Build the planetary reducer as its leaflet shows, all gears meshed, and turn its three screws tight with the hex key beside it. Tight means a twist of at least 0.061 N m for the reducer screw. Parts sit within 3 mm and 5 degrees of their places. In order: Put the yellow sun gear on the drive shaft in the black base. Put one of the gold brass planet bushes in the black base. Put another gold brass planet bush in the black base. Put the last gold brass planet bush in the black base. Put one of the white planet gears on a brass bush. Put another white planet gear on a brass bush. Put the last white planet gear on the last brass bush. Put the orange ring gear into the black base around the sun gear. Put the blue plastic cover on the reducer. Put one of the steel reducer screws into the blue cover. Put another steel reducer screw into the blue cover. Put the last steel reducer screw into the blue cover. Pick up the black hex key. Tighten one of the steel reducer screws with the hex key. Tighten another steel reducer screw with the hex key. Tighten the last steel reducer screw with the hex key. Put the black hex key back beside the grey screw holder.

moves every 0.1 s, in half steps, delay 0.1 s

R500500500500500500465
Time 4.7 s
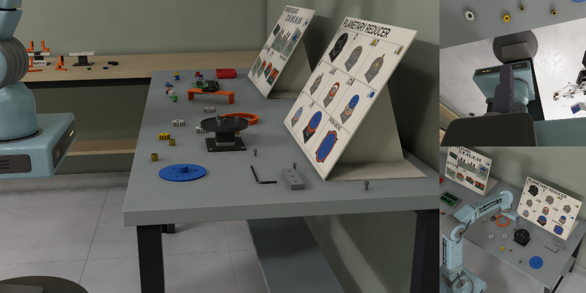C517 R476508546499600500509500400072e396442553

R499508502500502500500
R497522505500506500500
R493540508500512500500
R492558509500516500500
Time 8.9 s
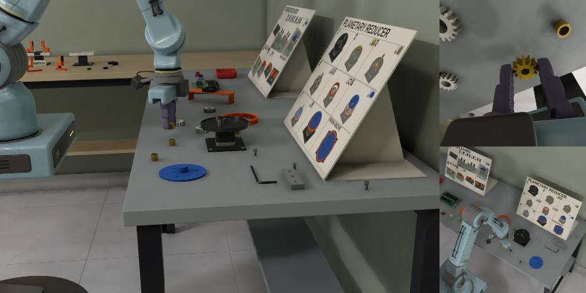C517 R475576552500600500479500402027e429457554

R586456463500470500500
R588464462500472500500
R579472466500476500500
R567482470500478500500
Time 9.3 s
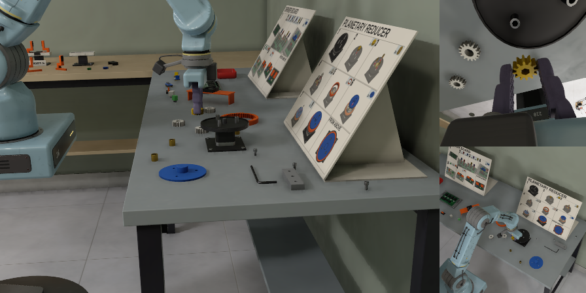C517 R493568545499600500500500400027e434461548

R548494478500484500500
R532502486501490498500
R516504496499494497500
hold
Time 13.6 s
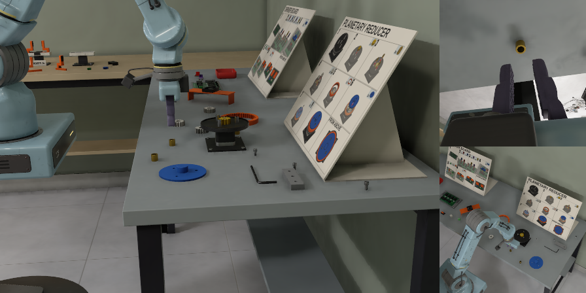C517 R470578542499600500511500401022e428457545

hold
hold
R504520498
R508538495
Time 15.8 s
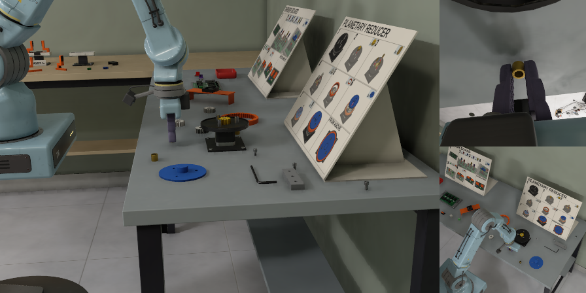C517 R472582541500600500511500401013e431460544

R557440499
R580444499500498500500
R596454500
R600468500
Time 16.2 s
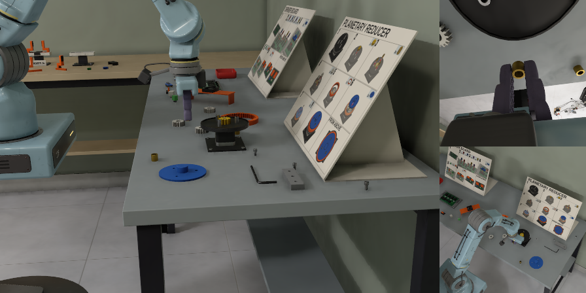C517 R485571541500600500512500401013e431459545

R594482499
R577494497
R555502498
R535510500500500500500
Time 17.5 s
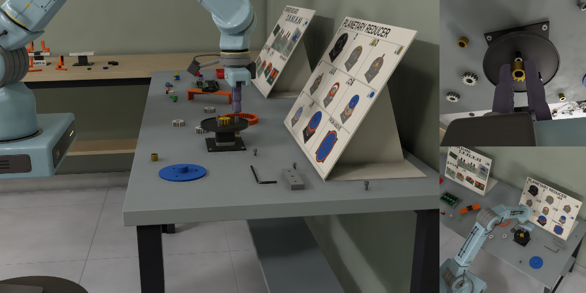C517 R508570540500600500512500401013e442469544

R500508500
R500510500
R500510500
R500510500
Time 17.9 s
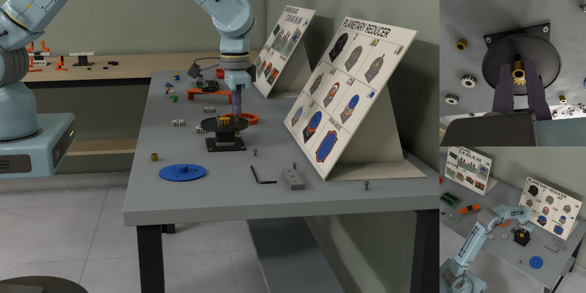C517 R508572540500600500512500401013e443470544

R500510500
R500510500
R500508500
R500508500
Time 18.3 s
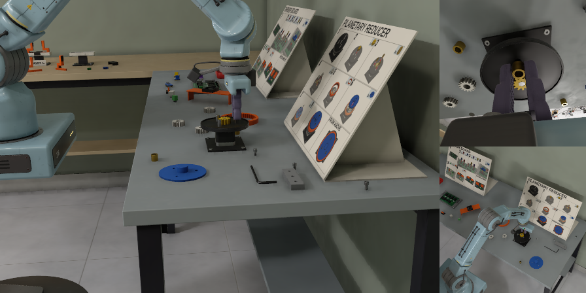C517 R508574540500600500512500401013e444471544

R500508500
R500506500
hold
hold
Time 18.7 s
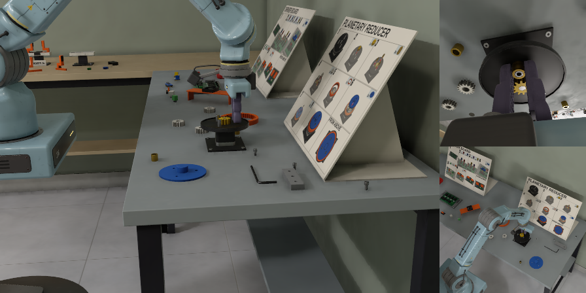C517 R508575540500600500512500401013e445472544

R500500500500500500514
R500500500500500500506
hold
hold
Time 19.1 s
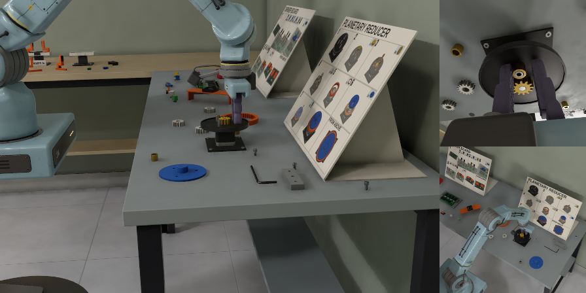C517 R508575540500600500512500401019e445472544

hold
R501496503
R500490504
R500478504
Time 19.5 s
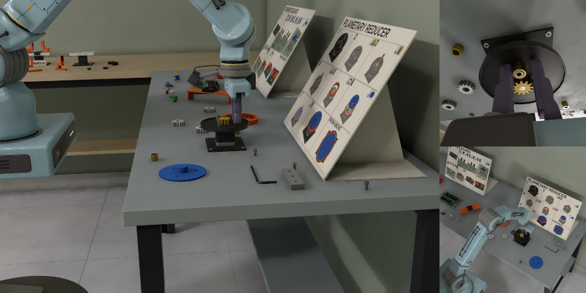C517 R508575541500600500512500401019e444471544

R497470501500498500503
R491474495500492500500
R479486488500484500500
R462494477500476500500
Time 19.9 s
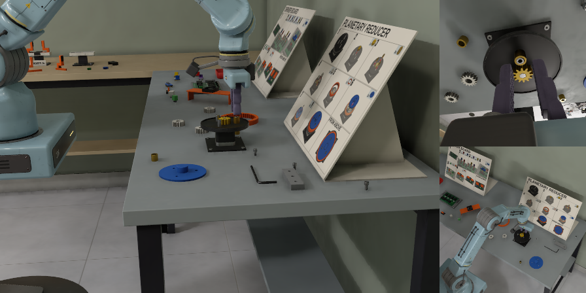C517 R506569540500600500516500401022e441468544

R447500468500472500500
R429502459500470500500
R415504451500470500500
R410506448500470500500
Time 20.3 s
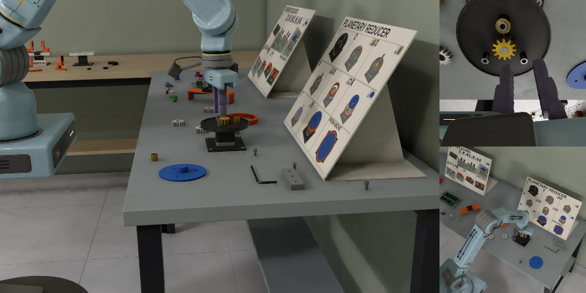C517 R493569533500600500537500407022e432461537

R411510446500470500500
R412512449499470502500
R412518449499470502500
R425522457500472500500
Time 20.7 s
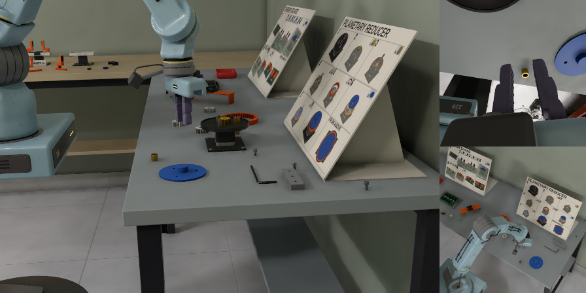C517 R473572521500600500557500418022e421456529

R440526464500476500500
R462526477500484500500
R479526488500490500500
R491516495499494502500
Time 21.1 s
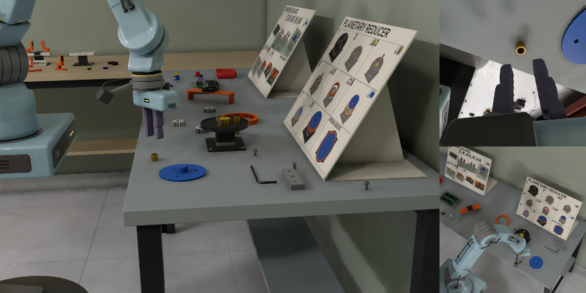C517 R462577514501600500570500428022e419457524

hold
hold
hold
R506518501
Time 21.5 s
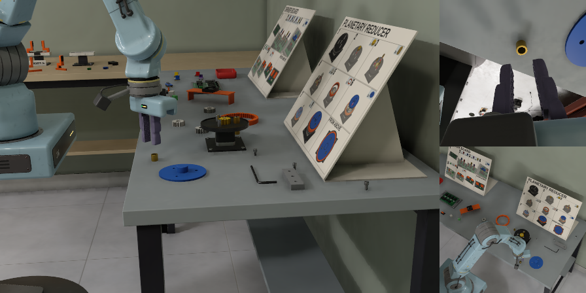C517 R461579514500600500571500429022e420457524

R511536502
R509538501
R503530499
R501522498501502498500
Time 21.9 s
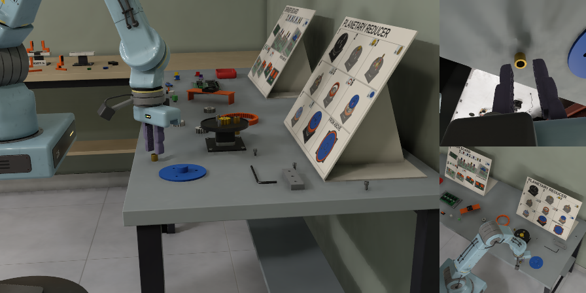C517 R463585514500600500571500429022e426462522

R501510498
R500502500500500500500
hold
R500500500500500500478
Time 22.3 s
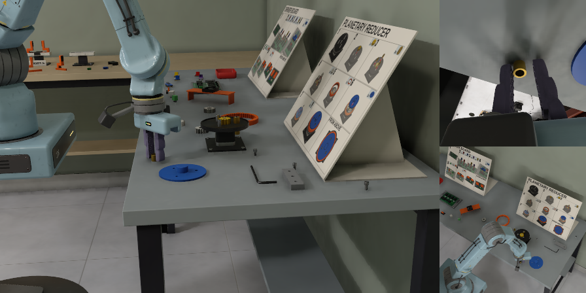C517 R463587514500600500570500429022e427463521

R500500500
hold
hold
hold
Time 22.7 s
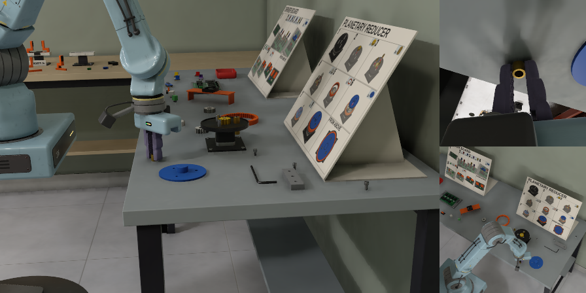C517 R463587514500600500570500429013e427463521

hold
R502486501
R507472504
R522460511500498500500
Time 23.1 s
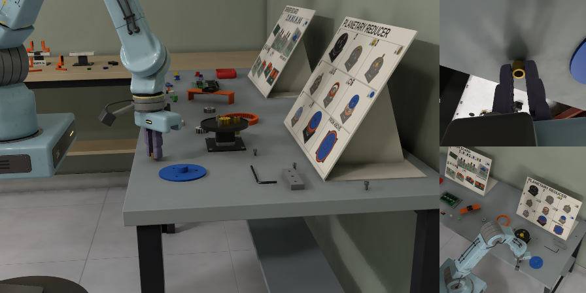C517 R464584514500600500570500429013e425461522

R539454521
R559452534500498500500
R576452544500496500500
R585456549
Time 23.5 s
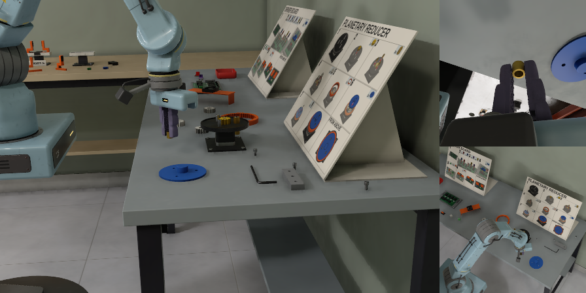C517 R476574521500600500572500430013e425459528

R585464549500498500500
R577474542500498500500
R568482539500496500500
R549494527
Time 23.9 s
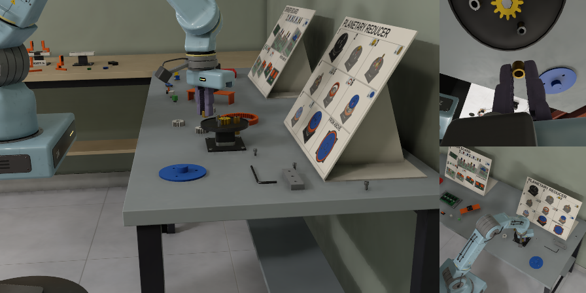C517 R494567532500600500573500432013e432462533

R532502517
R514504508
R503502502
hold
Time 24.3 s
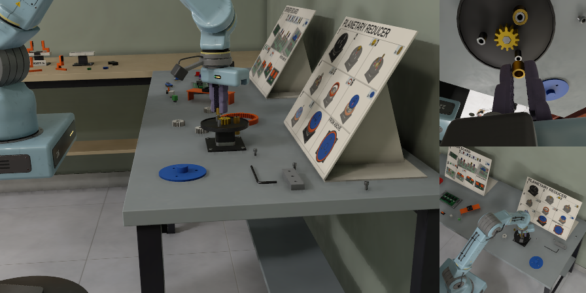C517 R497568533500600500573500432013e434464534

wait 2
R500504500
R500506500
R498508499
R498508499
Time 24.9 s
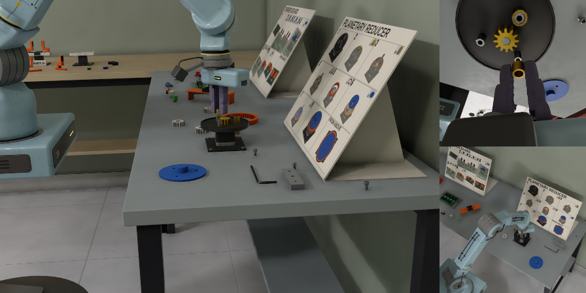C517 R497569533500600500574500432013e435465534

R501508498
R501508498
R500510500
R500510500
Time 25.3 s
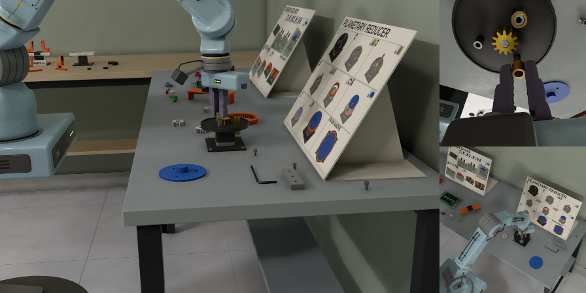C517 R497571533500600500573500432013e436465534

R500510500
R500500500
hold
hold
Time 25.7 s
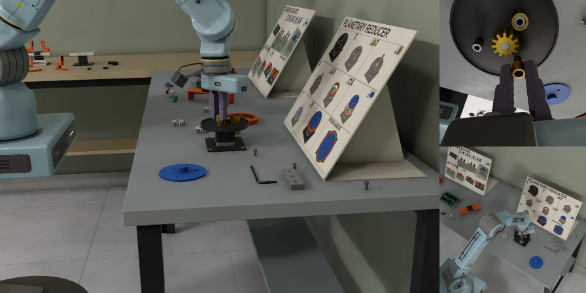C517 R497572533500600500573500432013e436466534

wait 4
R500502500
hold
R500504500
R500506500
hold
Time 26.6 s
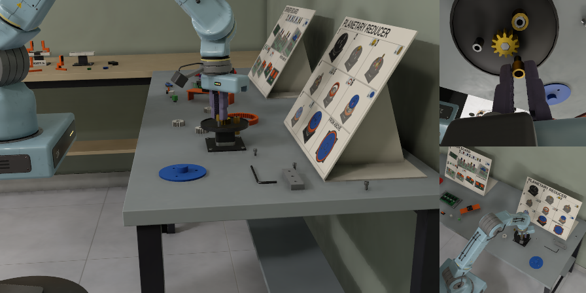C517 R497572533500600500573500432013e436466534

hold
R500502500
R500504500
R500504500
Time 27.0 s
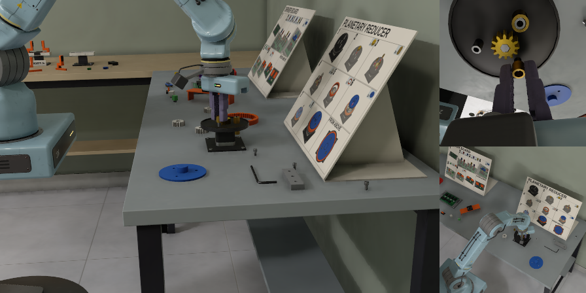C517 R497573533500600500573500432013e437466534

R500504500
R500504500
R500504500
R500504500
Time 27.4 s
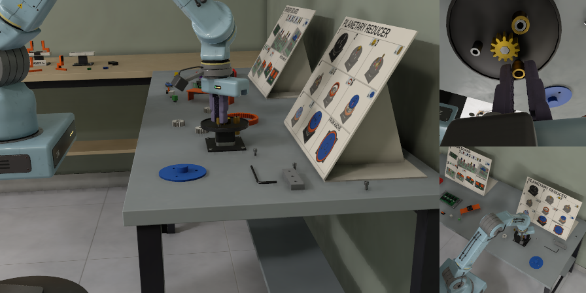C517 R497574533500600500574500432013e437467534

R500504500
R500504500
R500504500
R500504500
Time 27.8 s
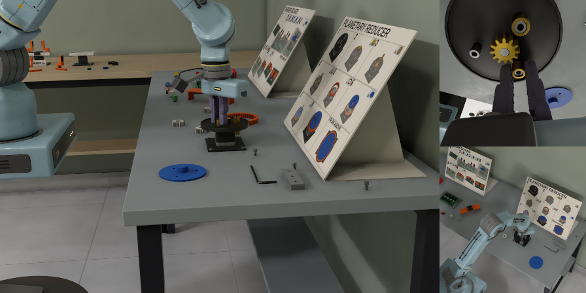C517 R497575533500600500573500432013e437467533

R500504500
R500504500
R500504500
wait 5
R502504501
R501504498
hold
hold
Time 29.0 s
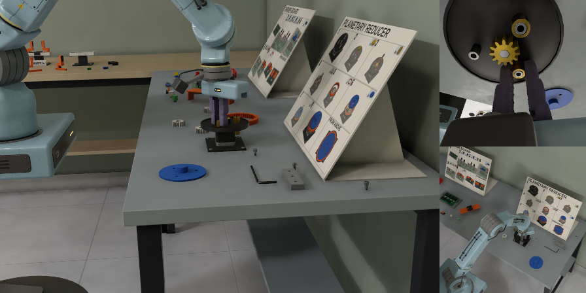C517 R497575533500600500574500432013e438467533

R498504499
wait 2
R497504501
hold
R500504504
R501504503
R502504504
hold
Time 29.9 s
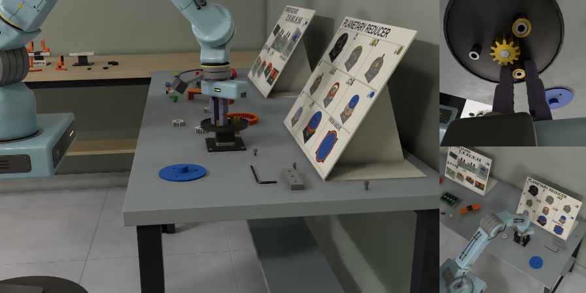C517 R497575533500600500573500432013e438467534

R505504503
R506504501
hold
R504504500
R503504499501500498500
R500504500
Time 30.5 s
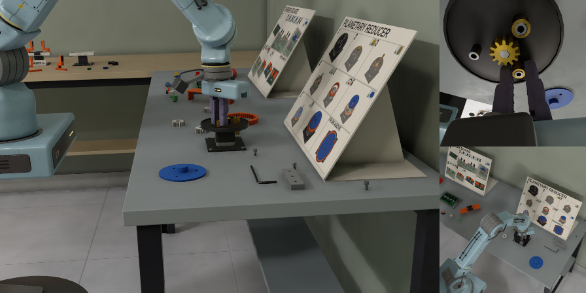C517 R497575533500600500573500432013e438467533

R498504499
R496504500500502500500
hold
hold
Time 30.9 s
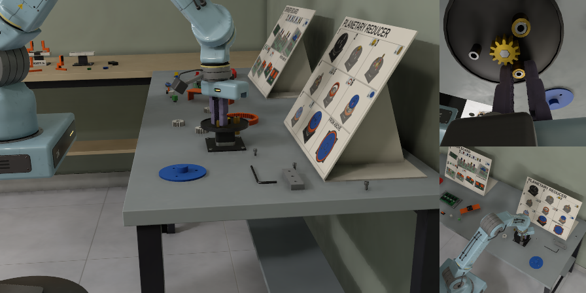C517 R497575533500600500573500431013e437467533

hold
R498504499
hold
R497504498
R493504496
R494504494
R500500500500500500500
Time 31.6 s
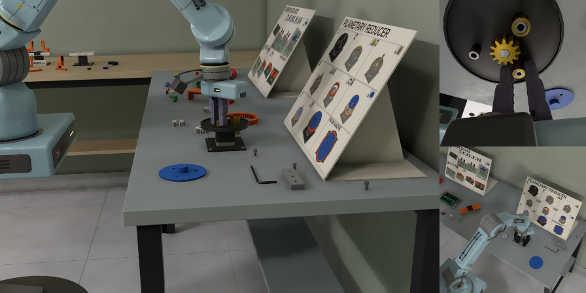C517 R497575533501600500573500432013e437467533

hold
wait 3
R498500499500500500514
R498500499500500500506
hold
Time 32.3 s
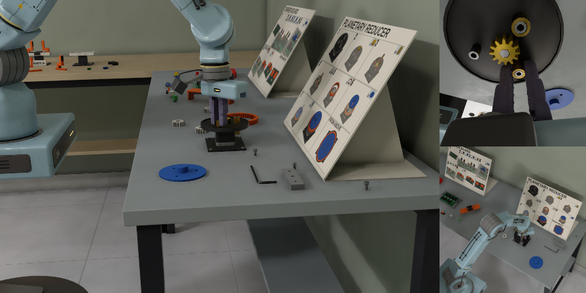C517 R497575533501600500573500432017e437467533

hold
hold
R499496502
R498492503
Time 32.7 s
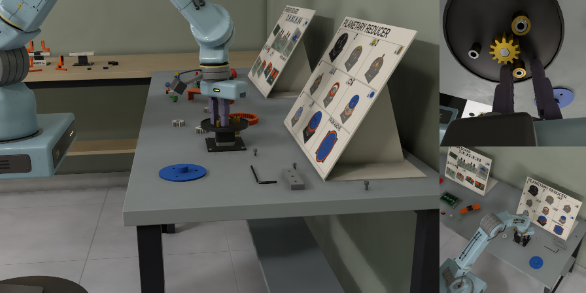C517 R497574533501600500573500431019e437467533

R498482503
R499470502500500500503
R501470503500516500500
R502478504500540500500
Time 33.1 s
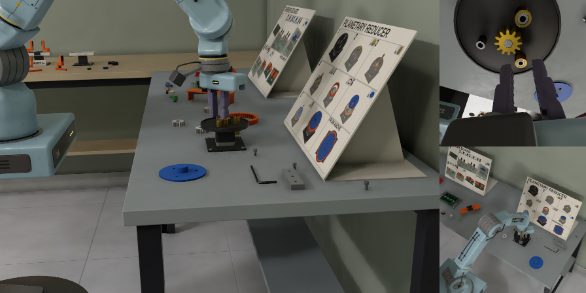C517 R496569534501600500569499428022e434464535

R508486514500562500500
R513490524502580501500
R519494537502588501500
R524496545500588500500
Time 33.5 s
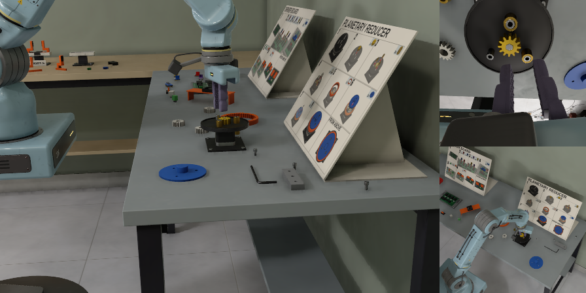C517 R499567538501600500520500402022e436463543

R526500553500590500500
R529506553502590501500
R527510552502590501500
R526514551500590500500
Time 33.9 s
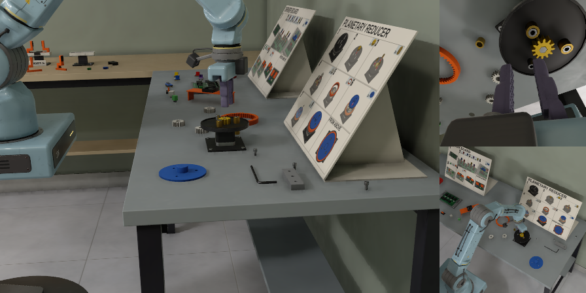C517 R505568550500600500454500411022e440466556

R525520548500590500500
R524528545502590501500
R520532536502582501500
R513534524500574500500
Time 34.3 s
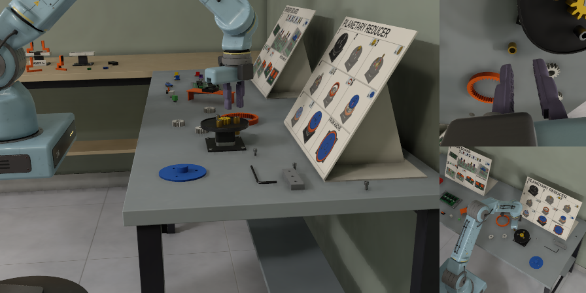C517 R510573560499600500409499459022e446473568

R508530514501556498500
R503522507501538498500
R500512500500522500500
R500504500
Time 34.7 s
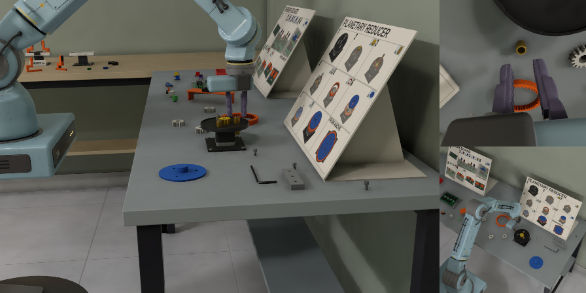C517 R511578562500600500401500490022e448476572

hold
hold
R498520496
R494538494
R496540495
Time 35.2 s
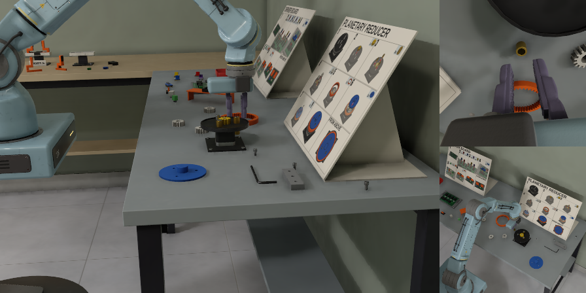C517 R511581561500600500400500490022e450478572

R498532499
R498522499
R497510501
hold
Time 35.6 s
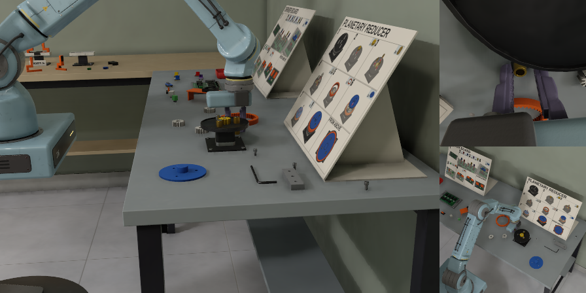C517 R510587560500600500400500490022e451480572

R500500500
R500500500500500500478
hold
hold
